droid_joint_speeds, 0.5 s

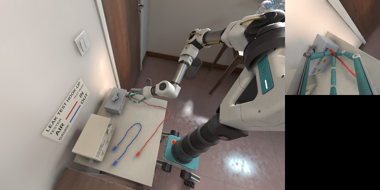R joints 41 46 -103 111 -24 -66 -75, 522 -112 51, 79 8 -61, -61 -6 -79, 12, tips 0 -13 199, 10 10 200, -7 9 200. Torso joints 496. Camera 272 318 828, 18 -51 -84, -93 -36 1

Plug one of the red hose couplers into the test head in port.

[0.01, 0.05, 0.00, 0.11, 0.01, -0.05, -0.04, 0.89, 0.000, -0.006, 0.000, 0.029, -0.003, 0.004, -0.035, -0.004, 0.001, 0.000]
